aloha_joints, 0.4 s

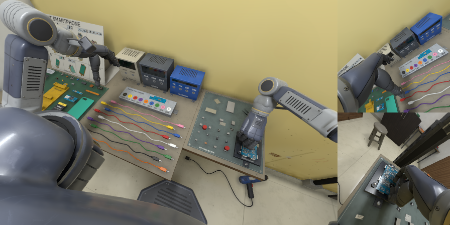R joints 30 81 -102 65 111 -106 -140, 431 -194 23, -3 1 -100, -100 4 3, 8, tips 18 31 106, 18 64 108, 6 44 73, -9 40 62, -21 39 58. L joints 85 69 -46 114 74 -102 12, 390 393 236, 0 0 -100, -100 0 0, 96, tips 15 12 123, 21 -106 124, 4 -106 125, -13 -107 122, -28 -104 102. Torso joints 523. Base. Camera 99 28 571, 52 21 -83, 37 -93 0
[1.485, 1.200, -0.797, 1.984, 1.283, -1.779, 0.204, 1.00, 0.015, 0.012, 0.123, 0.021, -0.106, 0.124, 0.004, -0.106, 0.125, -0.013, -0.107, 0.122, -0.028, -0.104, 0.102, 0.524, 1.419, -1.776, 1.141, 1.944, -1.852, -2.452, 0.08, 0.018, 0.031, 0.106, 0.018, 0.064, 0.108, 0.006, 0.044, 0.073, -0.009, 0.040, 0.062, -0.021, 0.039, 0.058, 0.523, 0.000, 0.000, 0.000]

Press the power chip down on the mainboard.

[1.485, 1.201, -0.796, 1.983, 1.284, -1.779, 0.204, 1.00, 0.015, 0.012, 0.123, 0.021, -0.106, 0.124, 0.004, -0.106, 0.125, -0.013, -0.107, 0.122, -0.028, -0.104, 0.102, 0.572, 1.467, -1.723, 1.174, 2.033, -1.851, -2.281, 0.08, 0.018, 0.031, 0.106, 0.018, 0.064, 0.108, 0.006, 0.044, 0.074, -0.009, 0.040, 0.064, -0.021, 0.039, 0.059, 0.523, 0.000, 0.000, 0.000]
